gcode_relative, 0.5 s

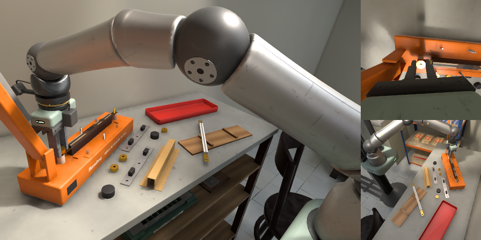R 632 332 103, 0 0 -100, 67 -74 0, 24. Base. Camera 107 484 465, 59 -67 -45, -70 -71 13

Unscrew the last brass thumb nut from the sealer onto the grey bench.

G91 G1 X0.0 Y-0.3 Z0.0 A-0.1 B0.2 C61.5 S0.0
